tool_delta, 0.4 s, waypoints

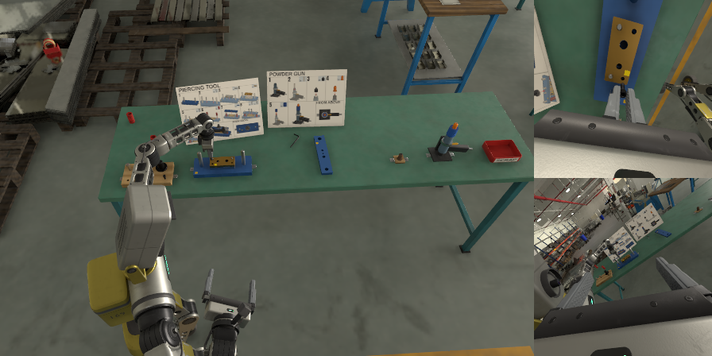R -105 1018 435, 4 20 98, 92 36 -11, 110. L -280 1387 1226, 0 100 0, 6 0 -100, 11. Base. Camera 1518, -1 79 61, 100 1 0

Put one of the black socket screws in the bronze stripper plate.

R500500500 L500499513500501500489 B500500500
